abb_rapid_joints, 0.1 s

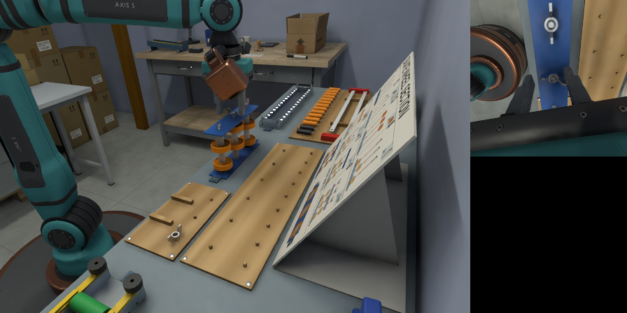R joints -24 -7 104 0 83 106, 538 217 134, 0 0 -100, 99 14 0, 46. Camera 869 -405 397, -41 77 -49, 90 43 -6
MoveAbsJ [-24.3,-7.1,104.0,0.2,82.9,106.3], vmax, fine, tool0;
g_MoveTo 45.9;

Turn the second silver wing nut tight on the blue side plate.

MoveAbsJ [-24.0,-6.6,103.8,0.1,82.5,106.0], vmax, fine, tool0;
